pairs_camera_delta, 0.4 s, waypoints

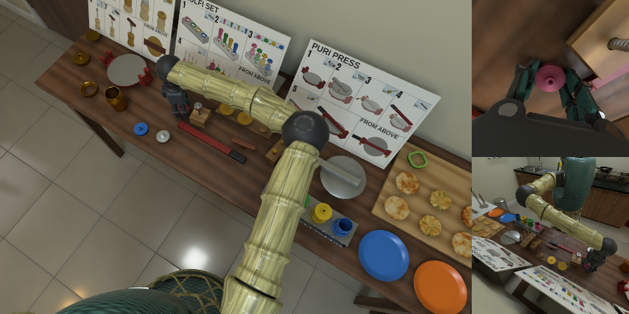R -206 -187 1186, 0 38 92, 3 92 -38, 49. Base. Camera 1043, -1 -38 -93

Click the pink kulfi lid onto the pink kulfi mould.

position x=+9 y=+1 z=-76 rotation rx=-0.1 ry=+0.1 rz=-0.1 grip=-10 | base forward=+0 left=+0 turn_left=+0.0
